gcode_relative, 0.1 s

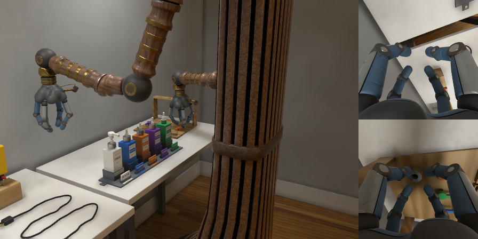R 470 -460 55, 1 -18 -98, 76 64 -11, 46, tips 0 -33 179, 32 0 179, 0 33 178, -33 0 179. L 614 363 235, 0 0 -100, -91 -43 0, 50, tips 0 35 178, 34 0 179, 0 -35 179, -35 0 179. Base. Camera -549 1271 698, 49 -82 -30, -86 -52 0

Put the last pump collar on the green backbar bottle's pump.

T1 G91 G1 X0.4 Y-2.3 Z-5.9 A0.0 B0.0 C0.0 S46.0
T2 G91 G1 X0.0 Y0.0 Z0.0 A0.0 B0.0 C0.0 S50.7
